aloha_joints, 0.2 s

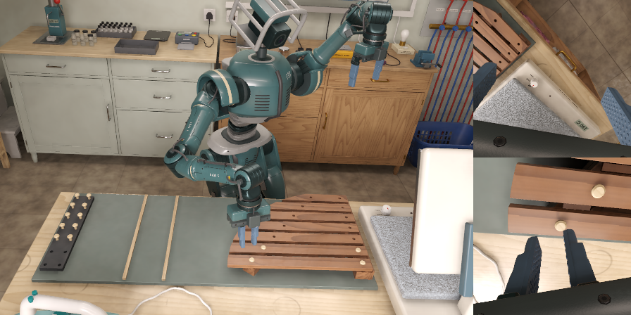R joints 58 52 -37 78 60 -103 28, 538 -426 118, 13 -4 -99, 28 96 0, 25. L joints 152 19 -122 75 -35 102 -135, 415 117 451, 0 0 -100, 0 100 0, 110. Torso joints 408. Base. Camera 1175 -984 952, -66 52 -55, 59 81 5
[2.651, 0.333, -2.131, 1.313, -0.603, 1.775, -2.358, 1.00, 1.004, 0.899, -0.644, 1.370, 1.047, -1.803, 0.484, 0.22, 0.408, 0.000, 0.000, 0.000]

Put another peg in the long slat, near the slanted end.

[2.651, 0.333, -2.131, 1.314, -0.603, 1.775, -2.358, 1.00, 0.897, 1.036, -0.570, 1.461, 1.104, -1.802, 0.577, 0.22, 0.408, 0.000, 0.000, 0.000]
